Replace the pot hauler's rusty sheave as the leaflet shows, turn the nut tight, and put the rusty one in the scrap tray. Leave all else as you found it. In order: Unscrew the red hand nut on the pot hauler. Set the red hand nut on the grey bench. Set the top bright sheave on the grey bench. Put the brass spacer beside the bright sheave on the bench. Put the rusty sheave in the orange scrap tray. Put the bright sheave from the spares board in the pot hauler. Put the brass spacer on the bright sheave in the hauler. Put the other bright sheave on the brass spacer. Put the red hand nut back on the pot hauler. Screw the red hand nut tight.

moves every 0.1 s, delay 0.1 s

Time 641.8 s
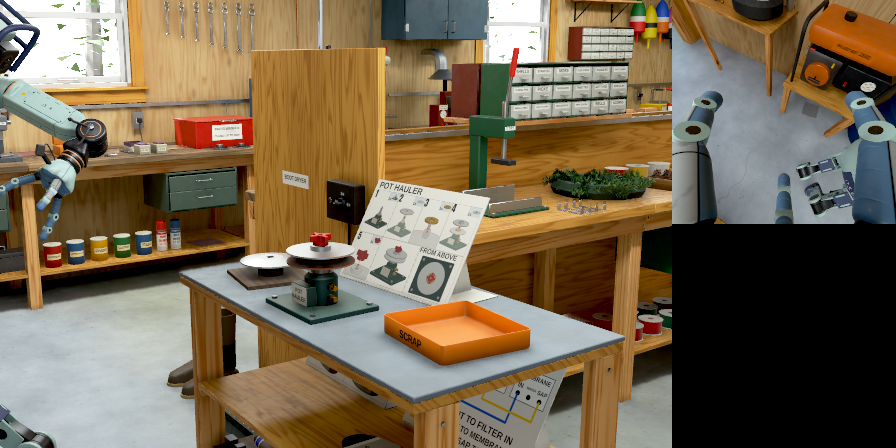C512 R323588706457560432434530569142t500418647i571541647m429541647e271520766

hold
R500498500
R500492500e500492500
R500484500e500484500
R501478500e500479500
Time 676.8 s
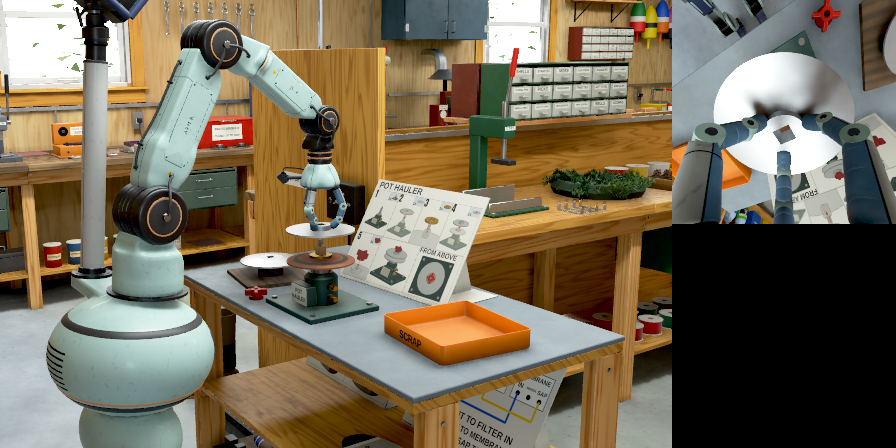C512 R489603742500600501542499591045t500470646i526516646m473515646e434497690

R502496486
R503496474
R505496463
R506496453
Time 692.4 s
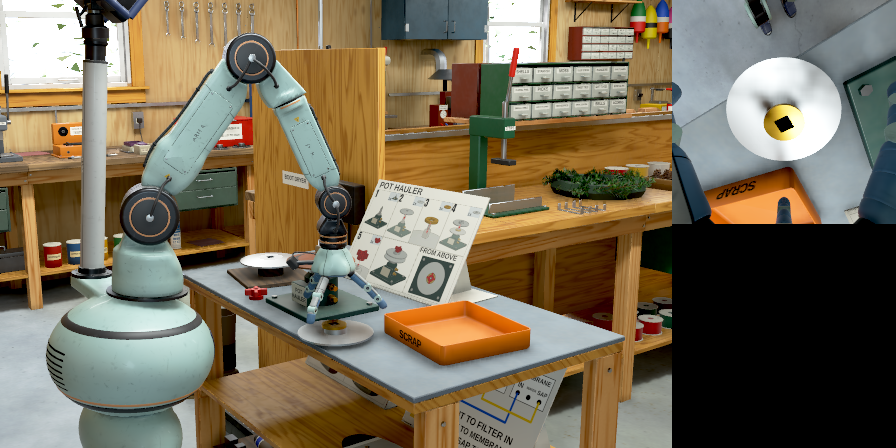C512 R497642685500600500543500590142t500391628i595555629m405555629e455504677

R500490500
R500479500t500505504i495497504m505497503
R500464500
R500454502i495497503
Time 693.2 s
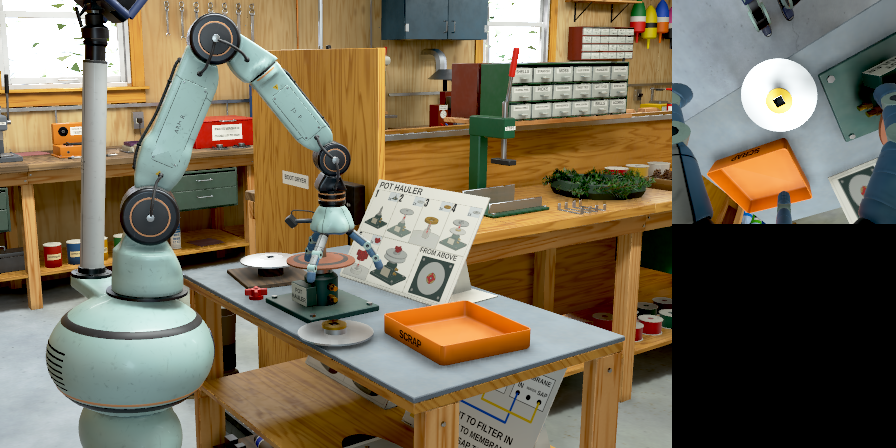C512 R497616689501600500543499590142t500398633i588551634m411551633e436494674

R494478546t500502502i495497504m504498503
R493487551t500503502i494496504m505497503
R493495554t500506503i493496504m507496504
R493500554t500499500i503501498m498501498
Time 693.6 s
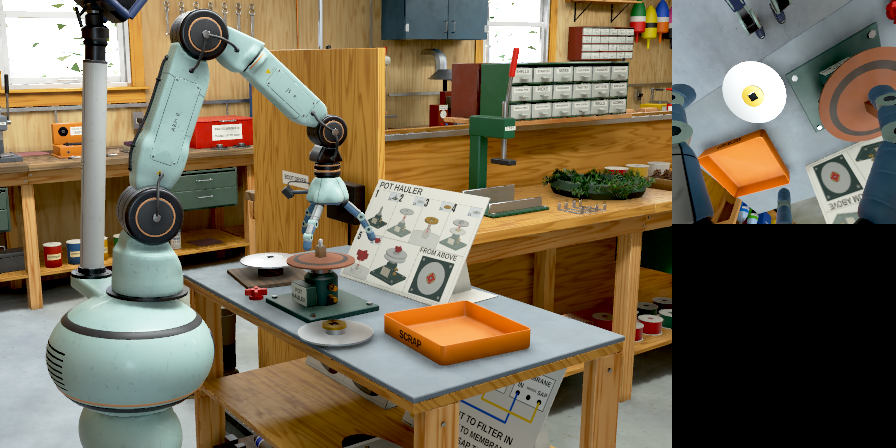C512 R494605708501600500543500590142t500400635i584549637m415549636e430492677

R492501554t500498499
R492501552
R494502544
R496502534
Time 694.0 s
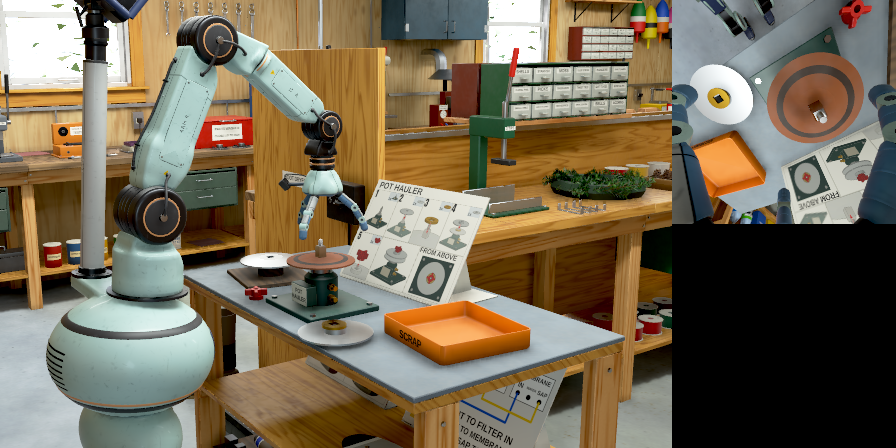C512 R490605731500600500543500590142t500400635i586549636m414550635e433495686

R497501521
R498500511
hold
R500500501
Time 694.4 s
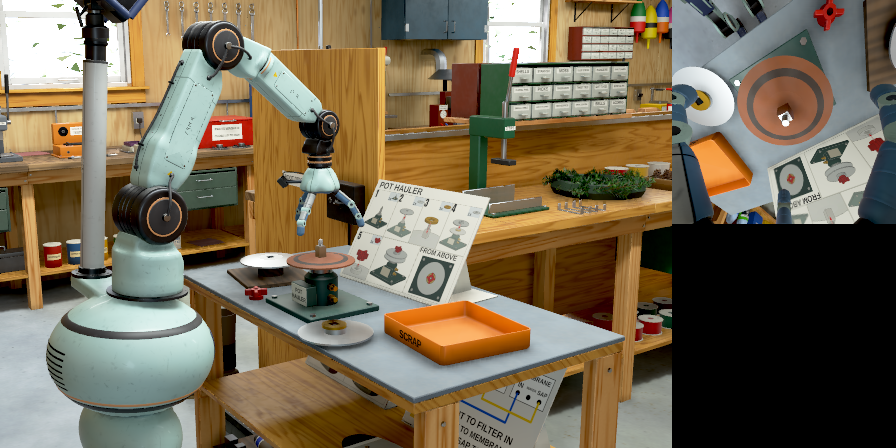C512 R489605741500600500543500590142t500400635i587549635m414550635e435497691

hold
hold
R500509500500499500500
R500519500500498500500
R500531500500497500500
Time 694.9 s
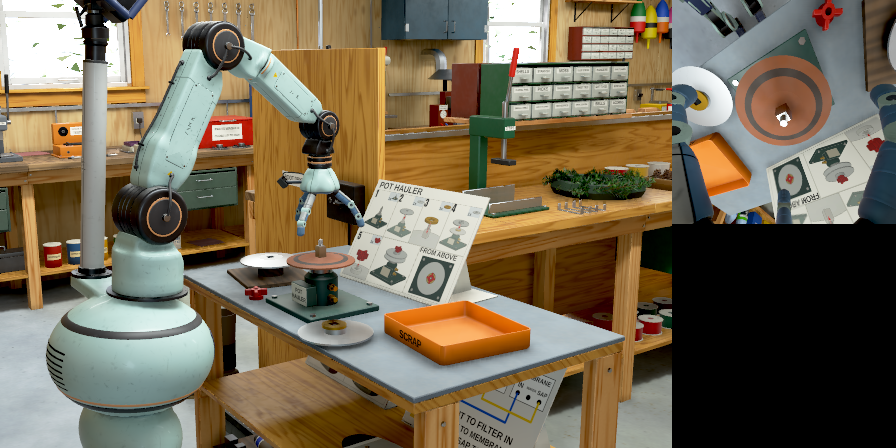C512 R489607742500600500543500590142t500400635i587549635m414550635e435498691

R500540499500496500500
R500540500500496500500
R500535500
R499526500500499500500
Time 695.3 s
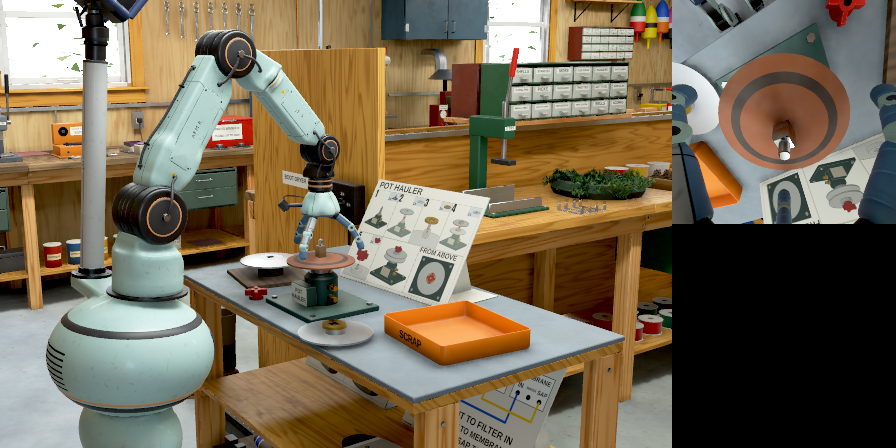C512 R489622742500600500538500593142t500400635i587549635m414550635e442502697

R500515500
R500507499
R500502499
hold
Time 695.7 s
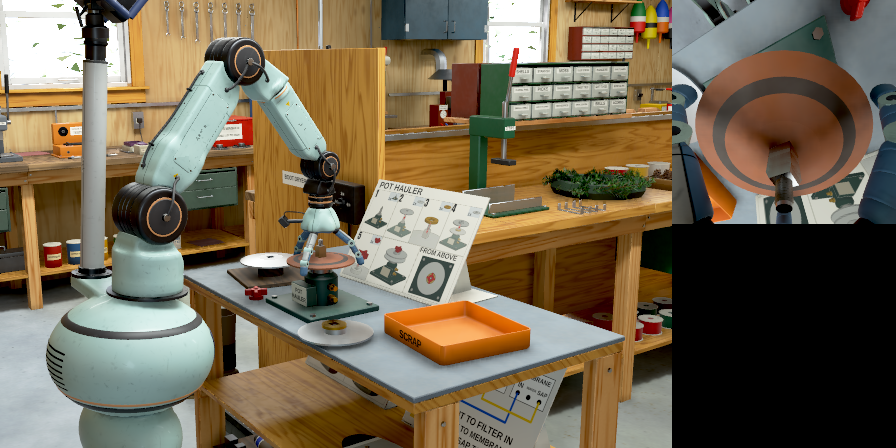C512 R489630741500600500537500593142t500400635i587549635m414550635e445506700

Rt500505504i494497504m504497504
hold
Ri495498504m504498504
Rt500504503i497499503m505498504
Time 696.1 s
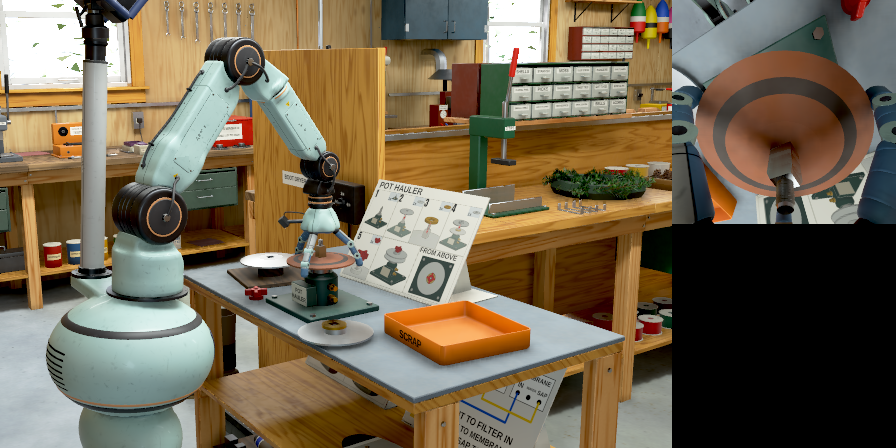C512 R489630741500600500537500593142t500405638i582547638m416548637e445505700

Rt500504503i501501499m501500500
R500501500t500504503
Rt500500499i497499502m503498502
Rt500509504i483490509m518490510
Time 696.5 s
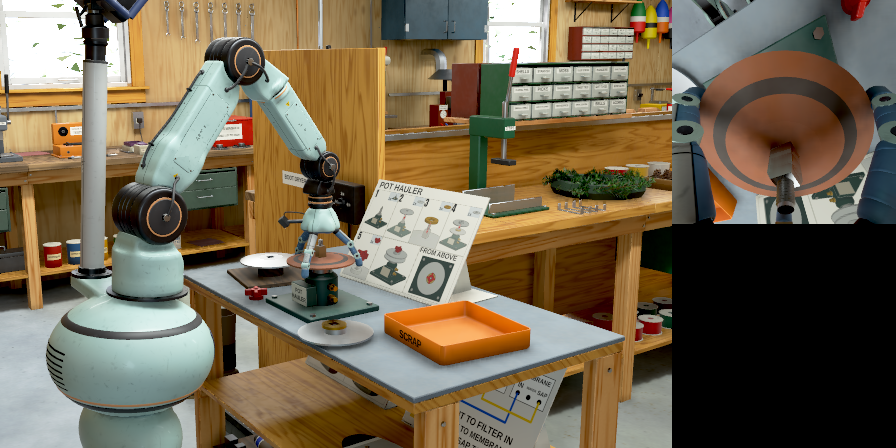C512 R489630741500600500537500593142t500408641i583548638m417548637e445505700

Rt500521507i468481512m534481512
Rt500531509i457475511m545474511
Ri458477510
hold
R499501500m541476510
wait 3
R499502500
R499506500
R499511500
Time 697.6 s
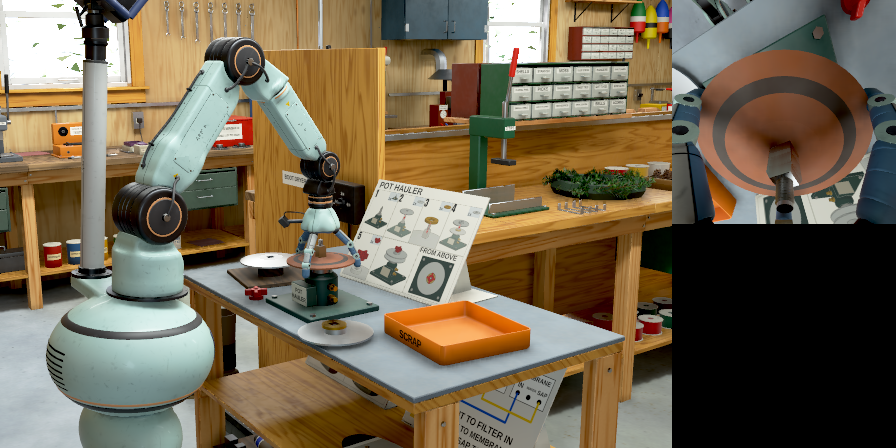C512 R489630742500600500537500593142t500411641i579545640m421545640e445505700

R499515500i461478510
R499519499501500500500i459477510m542476510
R499519499498500500500
R499518500495501500500
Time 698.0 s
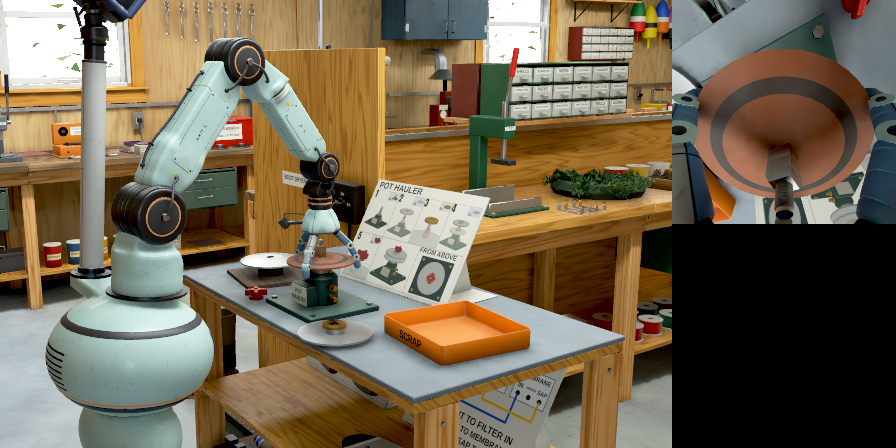C512 R489631742501600501537498593142t500410640i578544640m421544640e445506700

R499517500497501503500
R500516500500500506500
R500513500500500504500
R499509499499500501500
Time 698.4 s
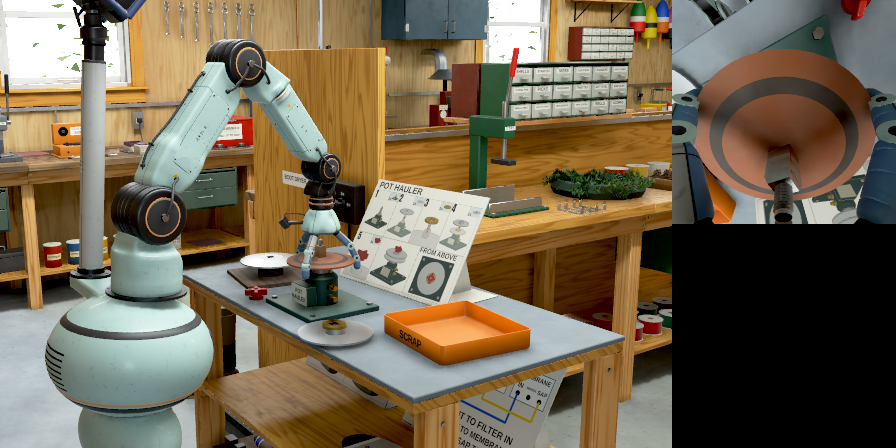C512 R489631742498600500537501593142t500410640i578544640m421544639e446507701

R499505499500500500500
R499501499500500500500
R499499499
R499496500
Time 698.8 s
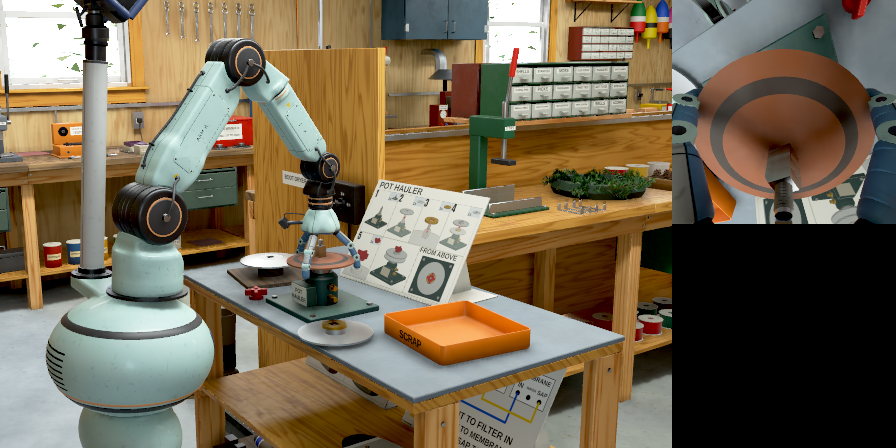C512 R489631742500600500537500593142t500411641i578544640m422544639e445506700

R500494499
R500492500
R500490500
R499489500
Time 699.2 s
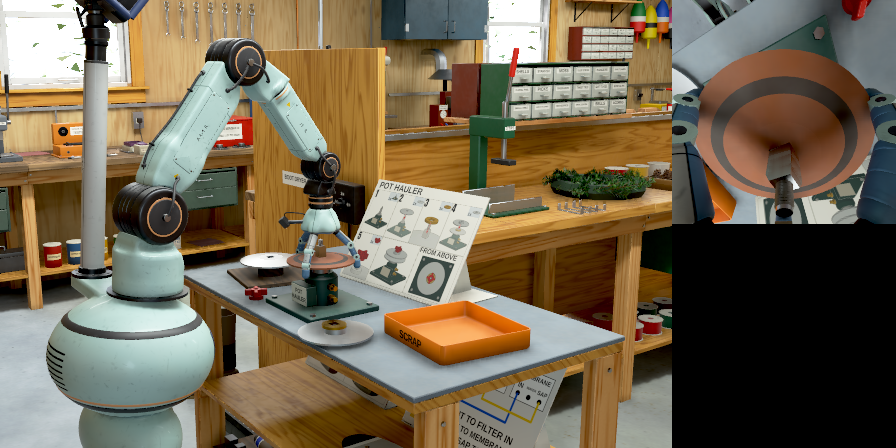C512 R489630742499600500537501593142t500410641i578544640m422544639e445506700

R500489499
R500486499
R500488500
hold
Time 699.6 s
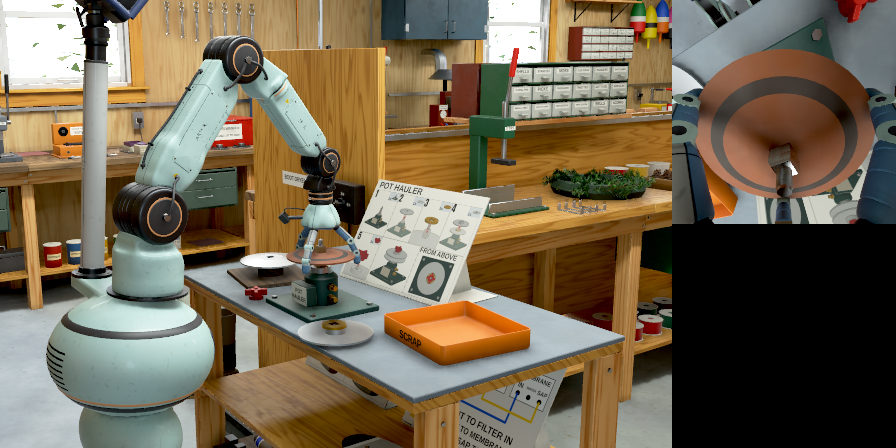C512 R489627742499600500537501593142t500410641i578544640m422544639e444504699

hold
R499496499
hold
R499494499
R499491500501500499500
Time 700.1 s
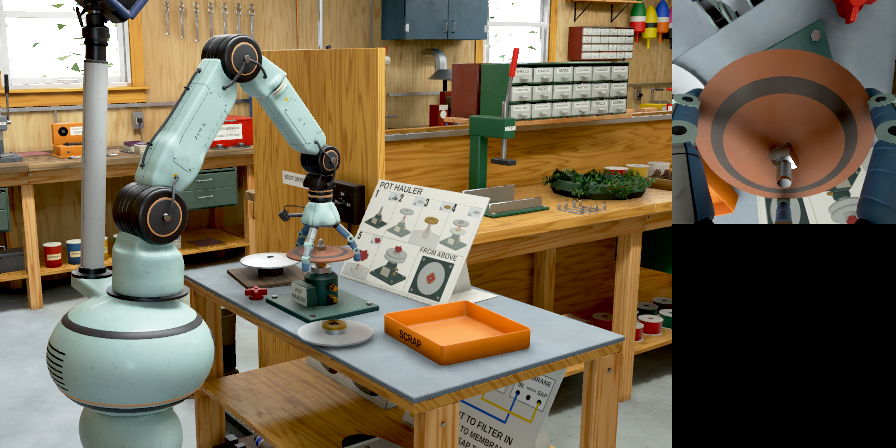C512 R489626742499600500537500593142t500410641i578544640m422544639e443504698

R499486500
R500482499
R500480499
R500478500
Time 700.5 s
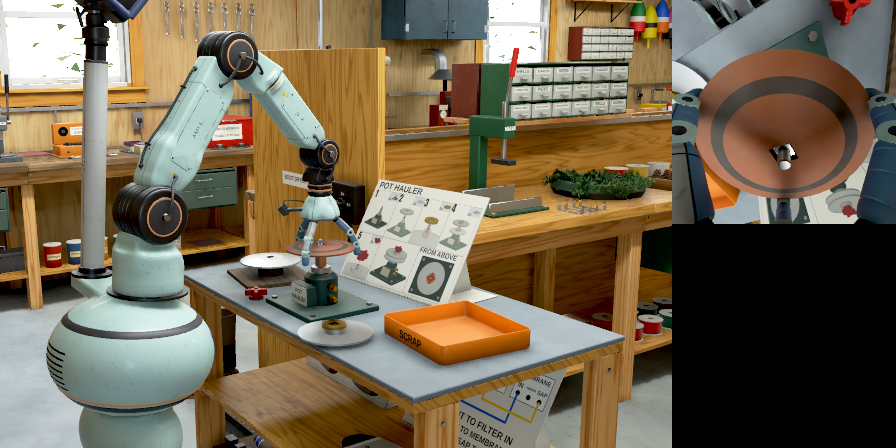C512 R489622742500600501537499593142t500410641i578544640m422544639e441502697

R499477500
R499478500
R499480499
R500482499
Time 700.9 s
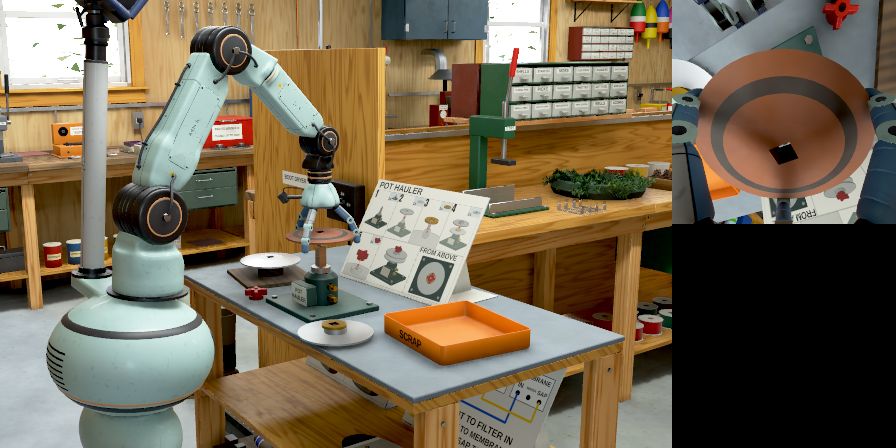C512 R489614742500600501537499593142t500410641i578544640m422544639e438500694

R500486500i458478510m541476511
R500488500
R499491500
hold
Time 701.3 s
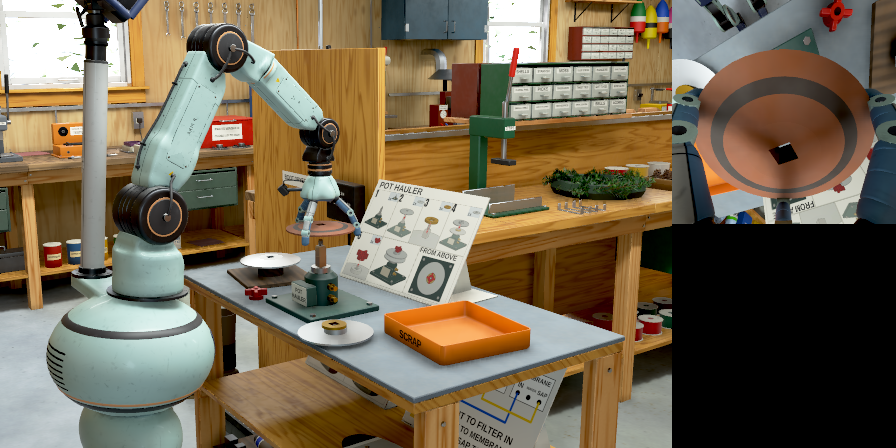C512 R489610742500600501537499593142t500410641i578545640m421544640e437498692

hold
R500495499
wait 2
R502496497
R505496495
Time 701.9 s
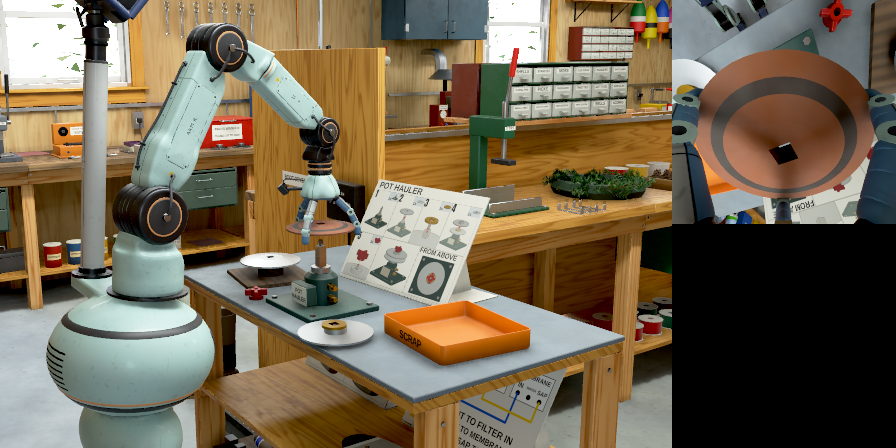C512 R489610742500600501537499593142t500410641i577545640m421544640e436498692

R510496490
R515496486
R520497481
R526497477
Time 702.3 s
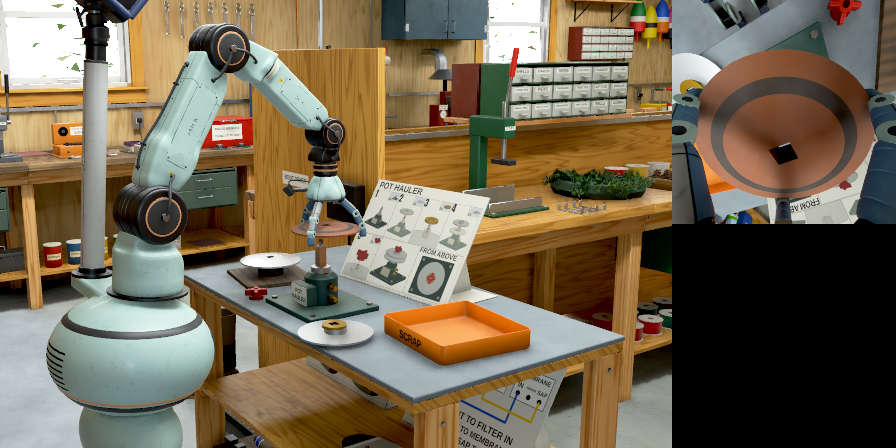C512 R493610738500600501537499593142t500410641i577545640m421544640e438499691

R530498473
R533498470
R533498470
R534497469
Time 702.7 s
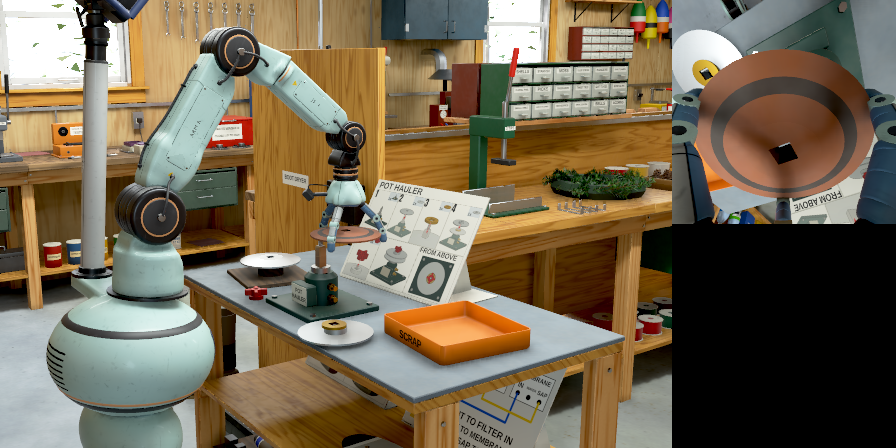C512 R506611727500600501537499593142t500410641i577545640m421544640e444501688

R533498469
R534498469
R533498470
R534497470
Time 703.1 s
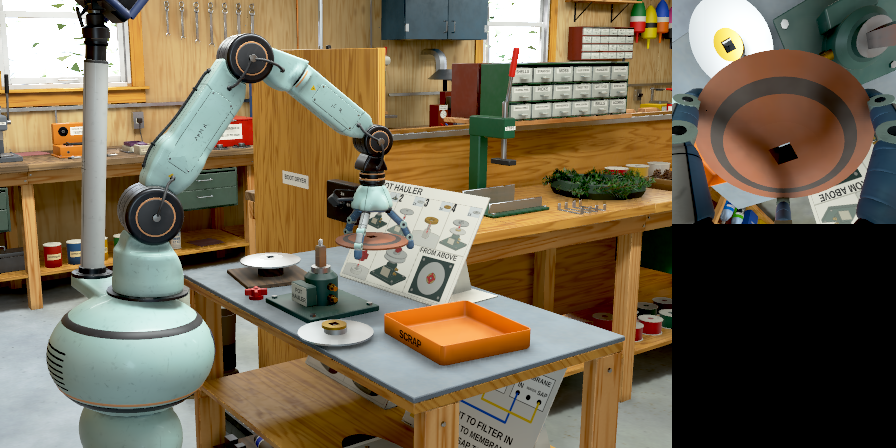C512 R521612714500600501537499593142t500410641i577545640m421544640e453505685

R534497470
R533498470
R533498470
R533498470
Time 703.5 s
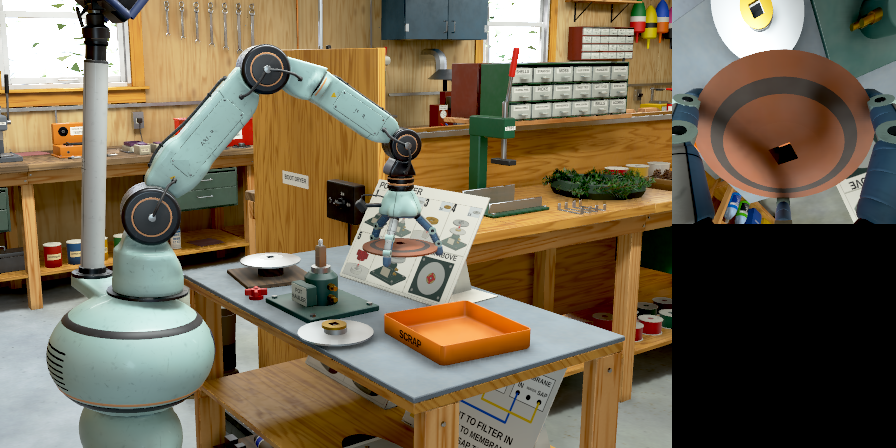C512 R537613701500600501537499593142t500410641i577545640m421544640e462510681

R532501470
R532505471
R530510473
R528515475
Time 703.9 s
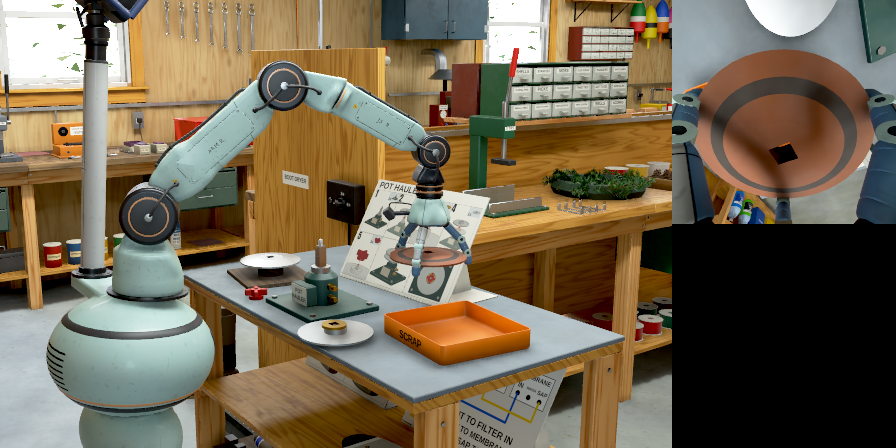C512 R551616688500600501537500593142t500410641i577545640m421544640e472519676

R523521479
R519526483t500530509i459477510m541477511
R513531488
R509534491
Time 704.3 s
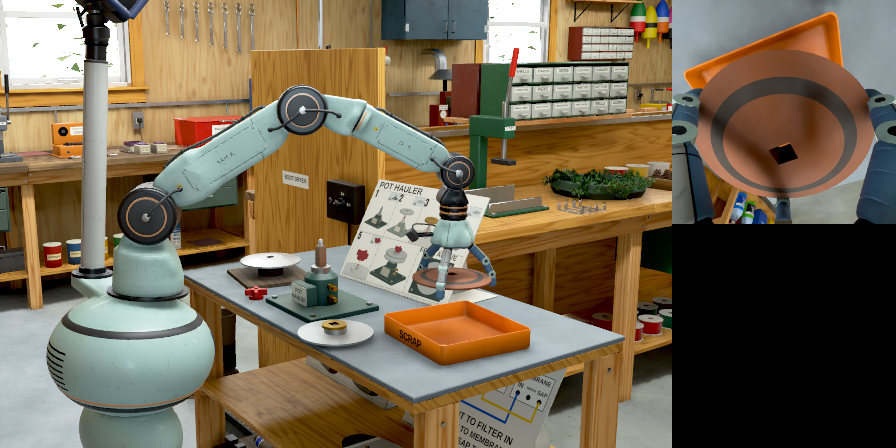C512 R562627679499600500537500593142t500410641i577545640m421544640e482531672

R505531495
R503528497
R500522499m543477511
R499519500
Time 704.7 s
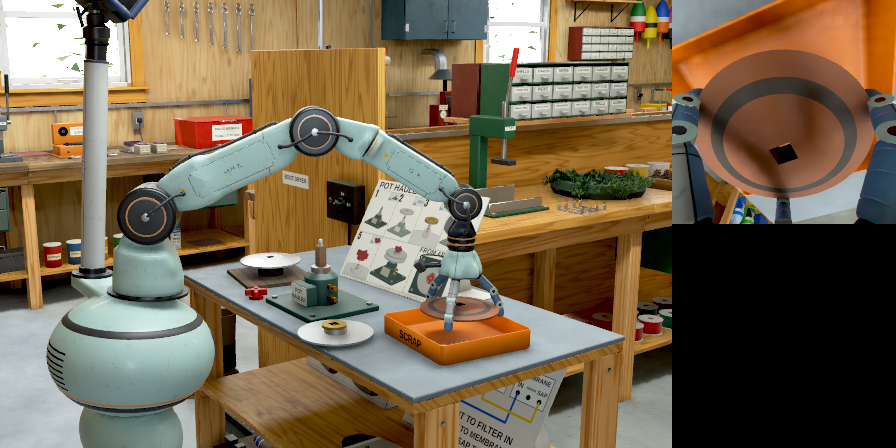C512 R566643676500600500537500593142t500410641i577545640m421544640e488542671

R499513501
R499510500
R499506500
R499503500
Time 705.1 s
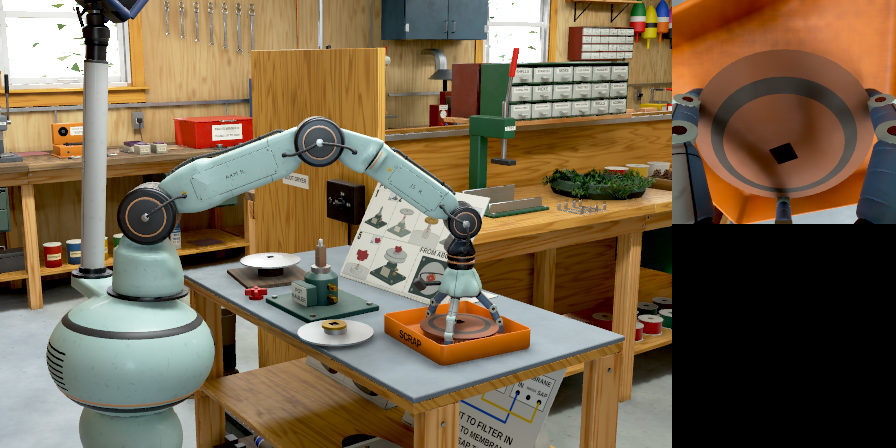C512 R566652676500600500537500593142t500410641i578545640m421545640e490546671

hold
R499496500
hold
R499496500
R499500500t500522507i469483510m531482510
Rt500507503i490494505m510494505
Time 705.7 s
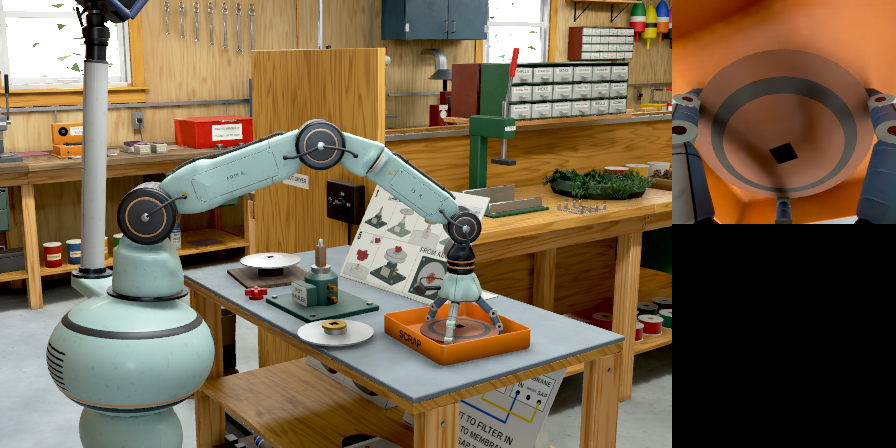C512 R566654676500600500537500593142t500410641i578545640m421545640e491547671

R499500500t500499500i501501500m499501500
Rt500497498i502502498m498502498
Rt500496497i504502497m496503497
Rt500492494i508505495m493505495
